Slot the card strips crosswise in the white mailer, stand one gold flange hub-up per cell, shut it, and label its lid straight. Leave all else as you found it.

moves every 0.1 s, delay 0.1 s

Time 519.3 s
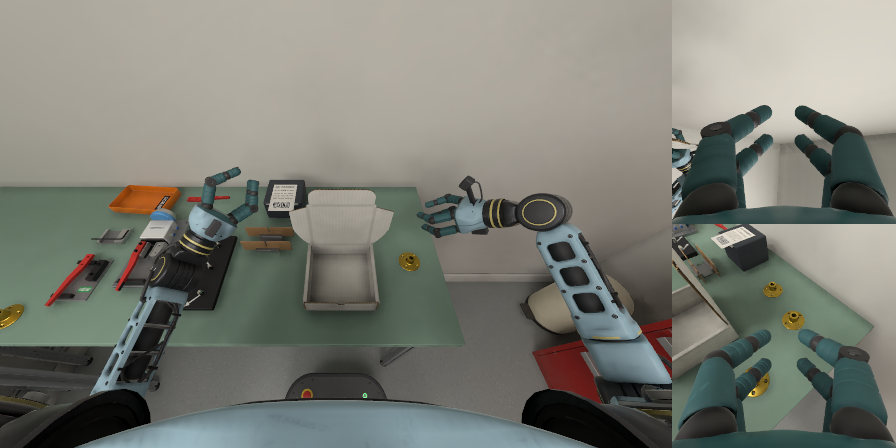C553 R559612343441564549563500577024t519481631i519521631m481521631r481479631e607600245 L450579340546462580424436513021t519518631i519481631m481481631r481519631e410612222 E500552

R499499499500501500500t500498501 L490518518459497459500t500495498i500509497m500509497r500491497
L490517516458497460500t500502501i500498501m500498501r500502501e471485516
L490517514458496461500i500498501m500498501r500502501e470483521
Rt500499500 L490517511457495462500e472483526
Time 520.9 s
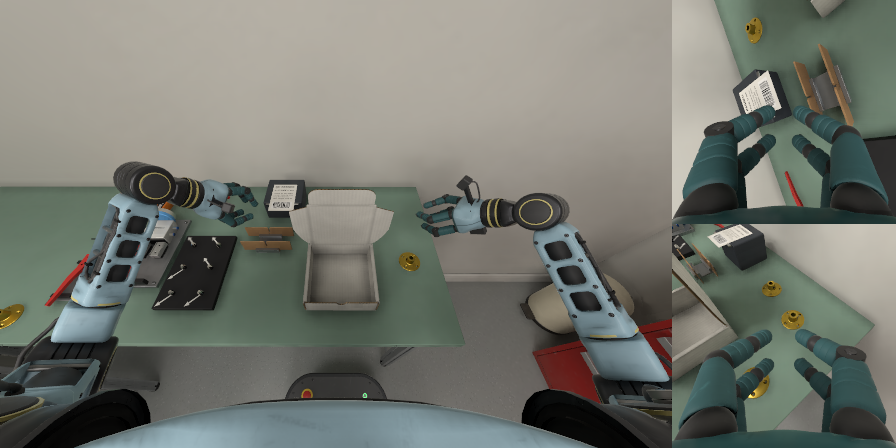C553 R559612343441564549564500577023t519480631i519520631m481520631r481480631e607600245 L441613345551581531479546414018t519517631i519483631m481483631r481517631e401602260 E500552

L501525481454488472500
L500520483463491477500e505498510
L499514487473494483500e497495506
L499507492485497490500e495494503
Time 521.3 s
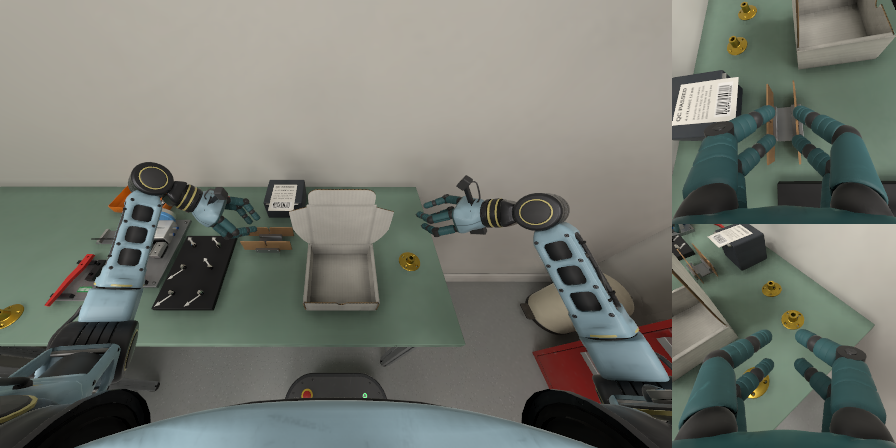C553 R559612343441564549564500577023t519480631i519520631m481520631r481480631e607600245 L442620339570571503497507400018t519517631i519483631m481483631r481517631e403602264 E500552

L499503496493498496500
L500500498
hold
hold
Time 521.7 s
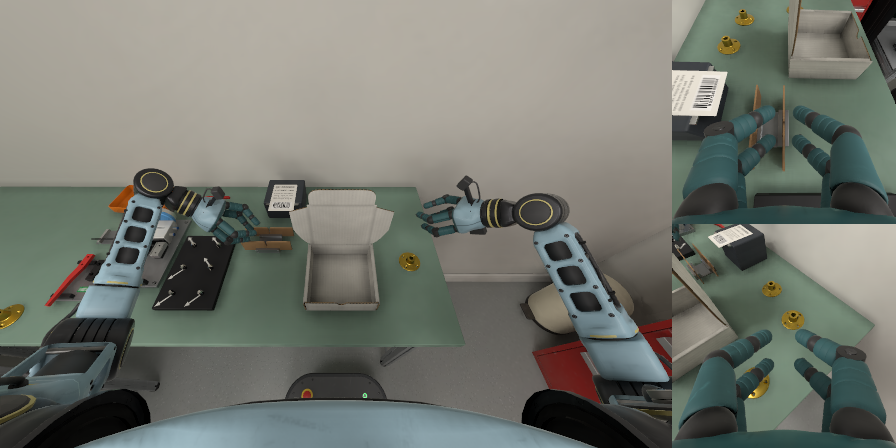C553 R559612343441564549564500577023t519480631i519520631m481520631r481480631e607600245 L442621338574567498500498400018t519517631i519483631m481483631r481517631e403601264 E500552

hold
hold
hold
R500499498 L500499498
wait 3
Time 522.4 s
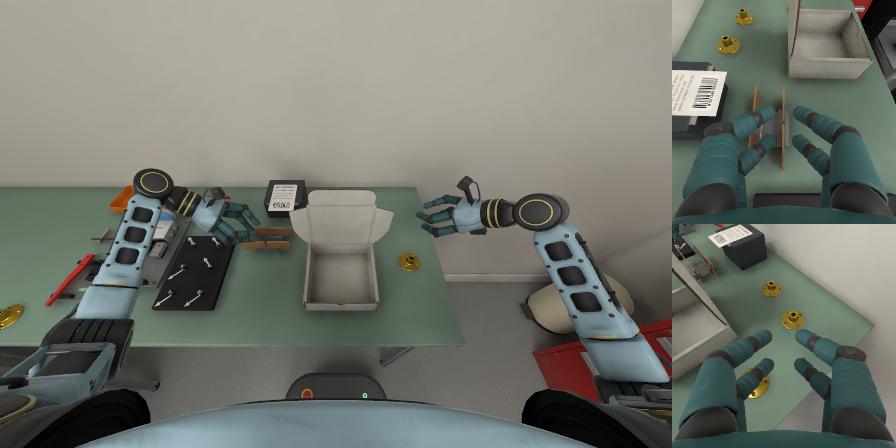C553 R559612343441564549564500577023t519480631i519520631m481520631r481480631e607600245 L442621338574567499500498400018t519517631i519483631m481483631r481517631e403601264 E500552

L501503499
L504507500
L508514500
L510519500499500500500
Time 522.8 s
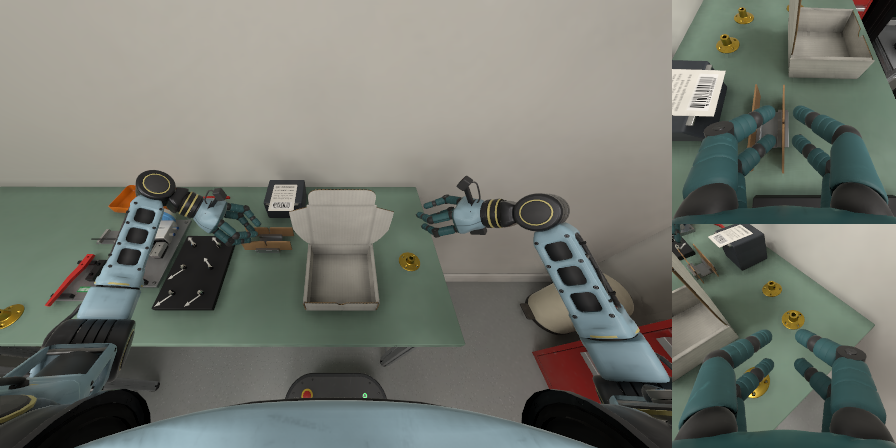C553 R559612343441564549564500577023t519480631i519520631m481520631r481480631e607600245 L444623338574567499500498400018t519517631i519483631m481483631r481517631e403602264 E500552

L511521499
L511520499
L509517498
L506512498
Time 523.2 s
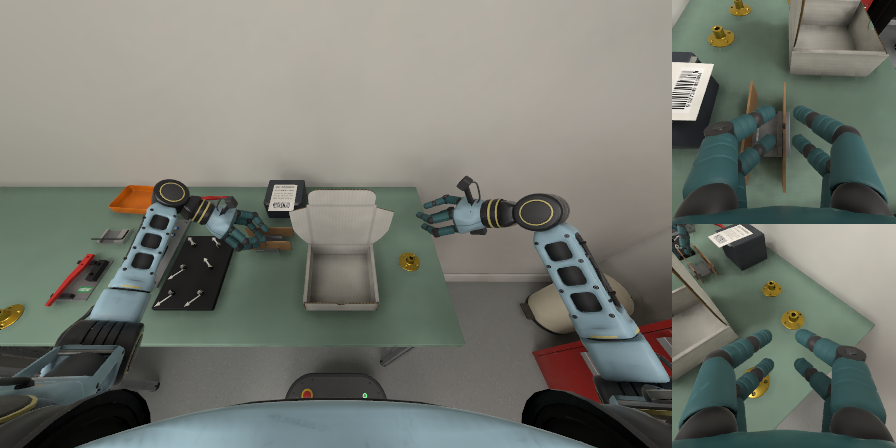C553 R559612343441564549564500577023t519480631i519520631m481520631r481480631e607600244 L447630338574567498500497400018t519517631i519483631m481483631r481517631e406604263 E500552

L503506499
L501502499
hold
hold
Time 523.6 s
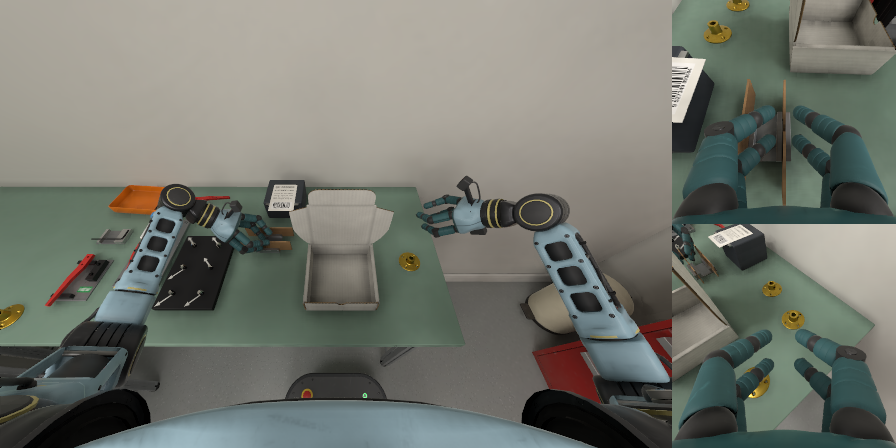C553 R559612343441564549564500577023t519480631i519520631m481520631r481480631e607600244 L448632338574567498500497400018t519517631i519483631m481483631r481517631e406604263 E500552

Lt500495500i500505500m500505500r500495500
L500499499500499500500
Lt500495500
L500499499501500499500t500495500i500505500m500505500r500495500
Lt500495500i500505500m500505500r500495500
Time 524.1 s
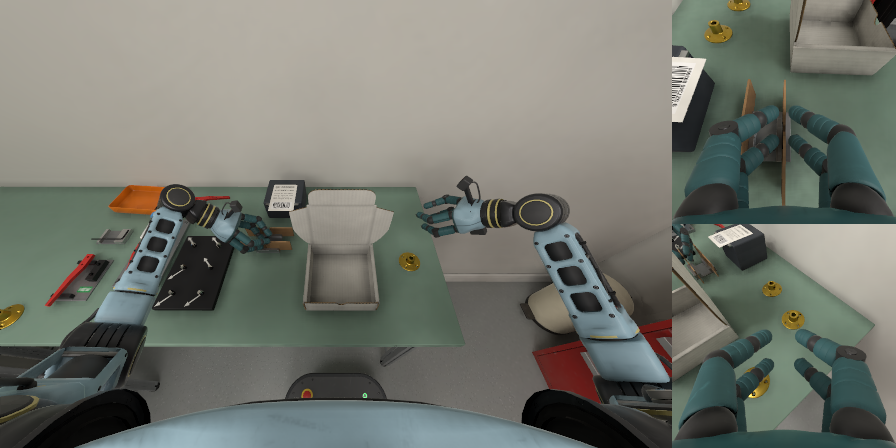C553 R559612343441564549564500577023t519480631i519520631m481520631r481480631e607600245 L448632338574567498501497400007t519511631i519488631m481488631r481512631e406604262 E500552

L499500499500500500500t500495500i500505500m500505500r500495500
Lt500495500i500505500m500505500r500495500
L500499499500500500500i500505500m500505500r500495500
L500497499t500495497i500508496m500508496r500492496
